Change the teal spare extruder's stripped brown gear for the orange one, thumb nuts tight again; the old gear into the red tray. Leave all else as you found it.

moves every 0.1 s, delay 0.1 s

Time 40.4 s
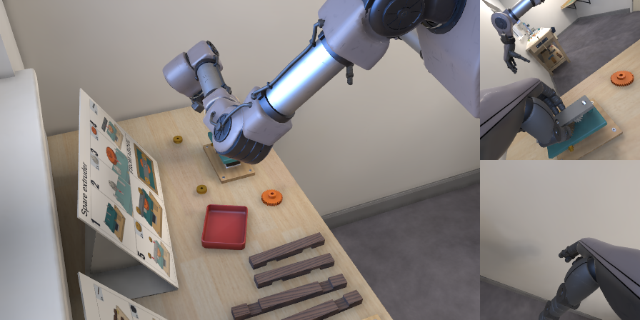C540 R581688578500600500480500598096t515488623i526605624m505606625r484606622l460602603e631634486 L494694507500600500407500463029t515476624i522432625m505432625r489460566l473462559e503636430

Lt500497500i500505500m500505500
Lt500497500i500500499m500499500
Lt500499501i500499500
Lt501493499i500506499m500505498r500500499
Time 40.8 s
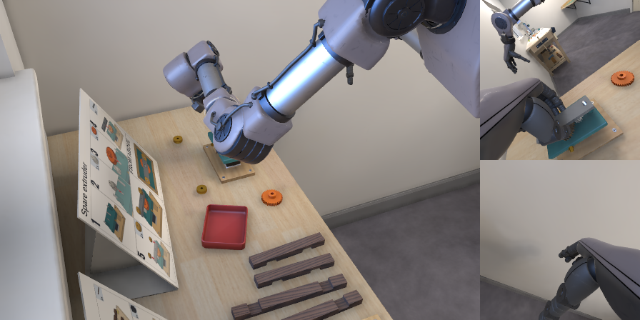C540 R581688578500600500480500598096t515488623i526605624m505606625r484606622l460602603e631634486 L494694507500600500407500463025t515473624i522433625m505433626r489460566l473462559e503636430

Lt502485496i499511498m500510497r500500497l500500497
Lt502479492i499514496m500513495
Lr500500497
Lt502478493i499514496m500513496r500500497l500500498
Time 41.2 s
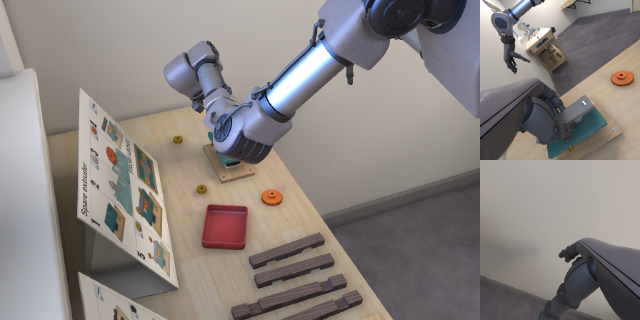C540 R581688579500600500480500598096t515488623i526605624m505606625r484606622l460602603e631634486 L494694507501600500407500463021t515471624i522436626m505435625r489460563l473462556e503636430

L499499500l500500498
L499497500r500500497l500500498
L499494500
L499490500r500499497l500499498
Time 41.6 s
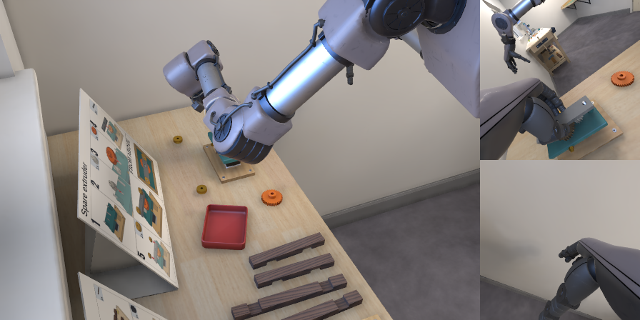C540 R581689579500600500480500598096t515488623i526605624m505606625r484606622l460602603e631634486 L494694507501600500407500463020t514471624i522436626m505436626r489460560l473462554e503636430

L499487500500499500500
L499481502500493500500
L499476507500486500500i499513496r500499498l500499498
L499478520500480500500
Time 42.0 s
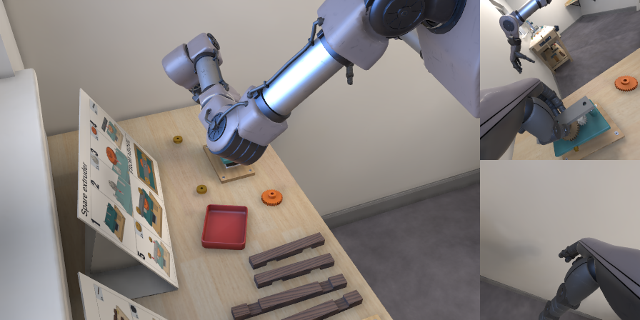C540 R580688578500600500480500598096t515488623i526605624m505606625r484606622l460602603e631634486 L493686509500600500411500454020t514472624i522437626m505436626r488458557l473461552e499634426

L498487535501476499500
L497501547501474499500
L496514552500473500500
L497525552500473501500
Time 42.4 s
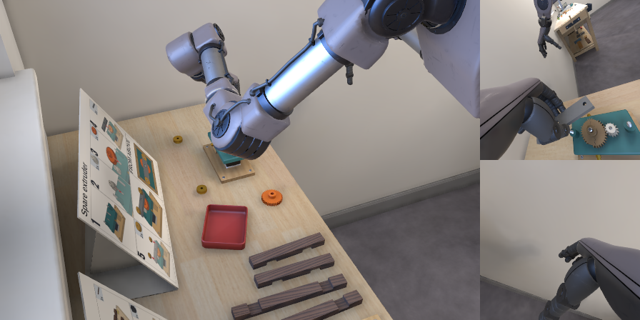C540 R580689578500600500480500598096t515488623i526605624m505606625r484606622l460602603e631634486 L492685526501600500434501425020t514472624i522437626m505436626r488458556l472460551e506637437

L498532547501473501500
L498541539501473501500
L498547533500472501500
L499547522500473502500
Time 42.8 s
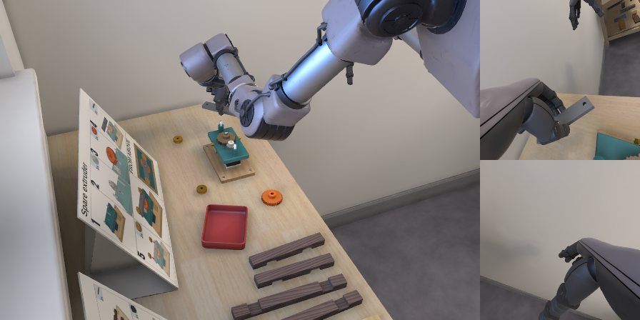C540 R581688578500600500480500598096t515488623i526605624m505606625r484606622l460602603e631634486 L491698542502600500463501407020t514472624i522437626m505436626r488458556l472460551e515639449

L500542513501474502500
L501534505501481502500
L501523501500490501500
L500512500
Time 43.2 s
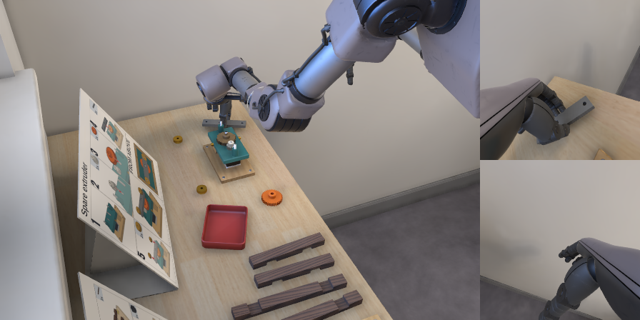C540 R581689578500600500480500598096t515488623i526605624m505606625r484606622l460602603e631634486 L491714547501600501493501400020t514472624i522437626m505436626r488458556l472460551e524640456

hold
L500502499500500501500t504478493m500512495r500499500l500499500
hold
hold
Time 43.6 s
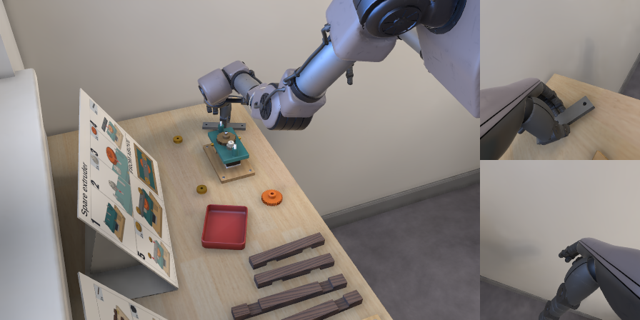C540 R581688579500600500480500598096t515488623i526605624m505606625r484606622l460602603e631634486 L490715547500600501495501400020t515472624i522437626m505437626r488457556l472460551e525639457

Lt502483495i499509497m500509496
L501501499t500494499i500503499m500503499
Lt499500500i500499500m500499500
Lt500501500
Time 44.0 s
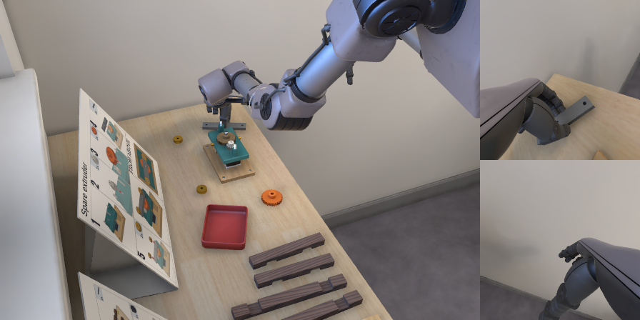C540 R581688579500600500480500598096t515488623i526605624m505606625r484606622l460602603e631634486 L490715547500600501495501400022t515473625i522436626m505436626r488457556l472460551e525640457

L500501499i500499500m500499500
L500499499t500501500m500499500
L500493499t500503500i500497500m500497500
L500484499500502500500t500506500i501493500m500493500r500501503l500501502
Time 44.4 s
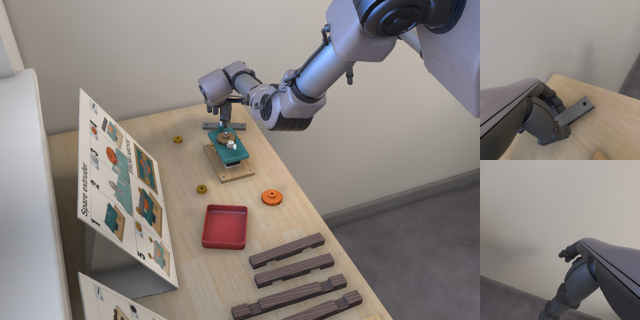C540 R581689579500600500480500598096t515488623i526605624m505606625r484606622l460602603e631634486 L491715547500600500495500400025t515475625i522434626m505434626r488457556l472459551e525640457

L499470498501511500500t500508500i501491500m500491500r500502506l501502505
L499459495501521500500t500509500i501490500m500490500r500503507l501502506
L500454487500527500500t500510500i501490500m500490500r500502506l500502505
L501453478500529499500i501492500r500501504l500501503
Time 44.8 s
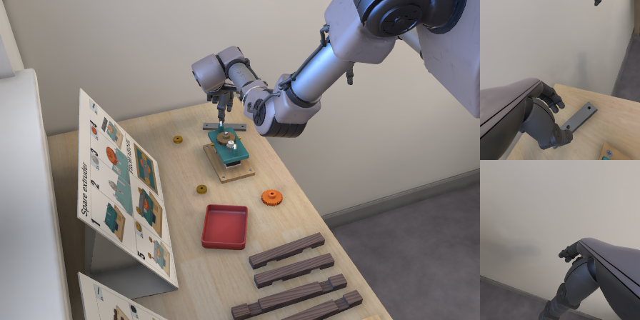C540 R581688579500600500480500598096t515488623i526605624m505606625r484606622l460602603e631634486 L490702545499600501475501403045t515484625i523424626m505423626r489460562l473462556e522640453

L502460468499528499500t500503500l500500502
L502467460499528499500
L503479454500528499500r500500501l500500501
L502490451500528498500
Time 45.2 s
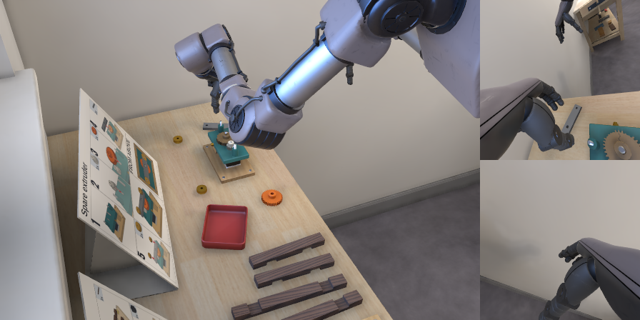C540 R581688579500600500480500598096t515488623i526605624m505606625r484606622l460602603e631634486 L491685528499600502435501424056t515489625i524417626m505418626r489460565l473462559e507637438

L502504452499528498500
L502515459499527499500
L502525473499524499500
L501529485499520499500
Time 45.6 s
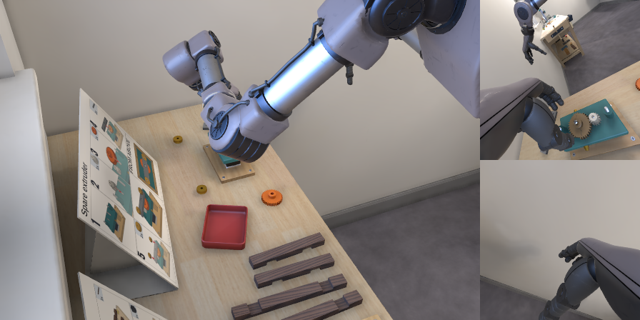C540 R581689578500600500480500598096t515488623i526605624m505606625r484606622l460602603e631634486 L492689513500600501414501450056t515489625i524417626m505418626r489460566l473462559e502635430

L501526495500513499500
L500518499
L500510499
L500503500
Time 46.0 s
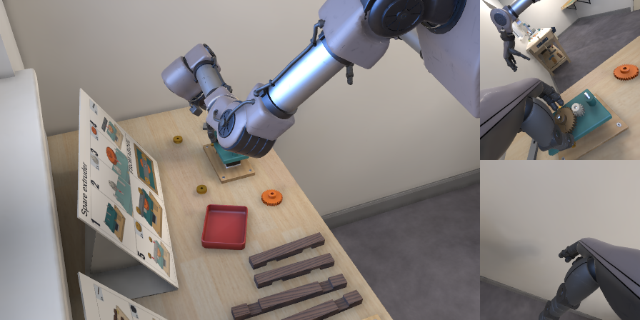C540 R581688579500600500480500598096t515488623i526605624m505606625r484606622l460602603e631634486 L493699510501600501407502463056t515489625i524417626m505418626r489460566l473462559e505637434

hold
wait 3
Lt500497500i500503500m500504500
L500501500t500495500i500504500m500506500
Li500504500m500506500
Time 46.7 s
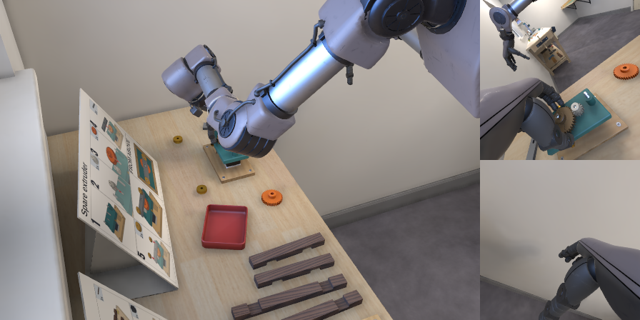C540 R581688578500600500480500598096t515488623i526605624m505606625r484606622l460602603e631634486 L493699510501600501407501463051t515487625i523420626m505421626r489460566l473462559e505637435

L500501500t500501499i500505499m500501499
Li499506499
L499501500499500500500t500499500i500501500m500502499
Lt501491500i500504500m500506499r500500499l500500499
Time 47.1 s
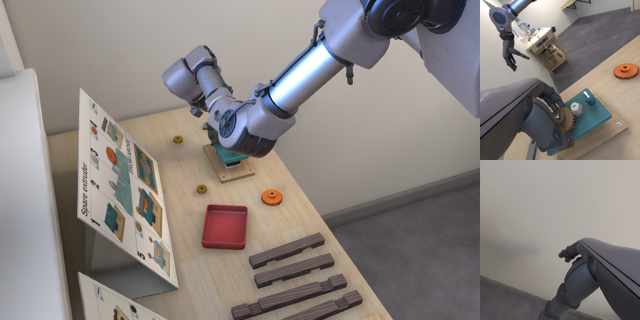C540 R581689578500600500480500598096t515488623i526605624m505606625r484606622l460602603e631634486 L493699510501600501407501463050t515487624i523423625m505422625r489460566l473462559e506637435

Lt501483498i499507499m500510498r500500497l500500497
Lt502479496i499511498m500511497
Lr500500497l500500498
Lt502480497i499513498m500511498r500500497l500500498
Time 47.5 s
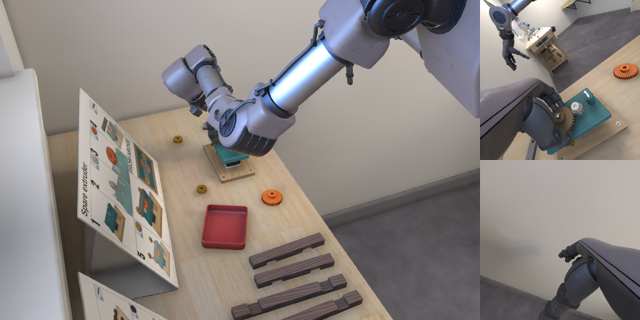C540 R581688578500600500480500598096t515488623i526605624m505606625r484606622l460602603e631634486 L492699510501600500407501463045t515484624i523423625m505424625r489460563l473462556e506637435

Ll500500498
Lr500500497l500500498
L500501500
Lm500511497r500499497l500499498
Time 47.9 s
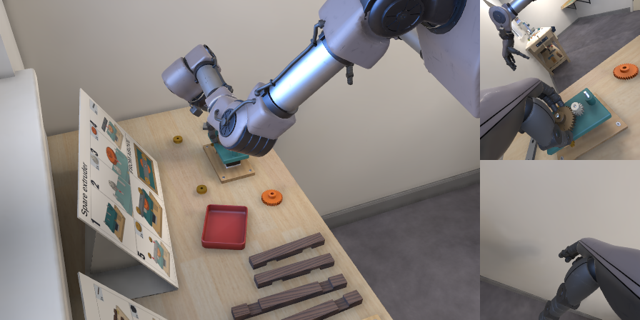C540 R581688579500600500480500598096t515488623i526605624m505606625r484606622l460602603e631634486 L492699510501600500407501463045t515484624i523423625m505424625r489460560l473462554e506637435

hold
hold
L500498500t501480496r500499499l500499498
L500494500
